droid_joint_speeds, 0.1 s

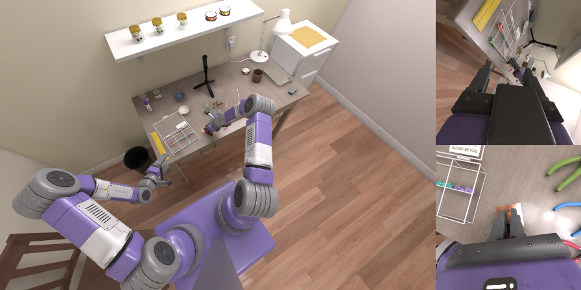R joints 35 63 10 89 74 6 40, 562 -272 22, 50 28 -82, 49 -87 0, 14. L joints 13 55 -1 135 137 57 -118, 427 45 138, 62 -63 -46, 32 -33 89, 70. Torso joints 257. Camera 23 -32 941, 38 -23 -89, -52 -85 0

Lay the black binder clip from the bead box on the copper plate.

[0.00, 0.00, 0.01, 0.00, 0.00, -0.01, -0.01, 0.60, 0.00, 0.00, 0.00, 0.00, -0.01, 0.00, 0.00, 0.25, 0.000]
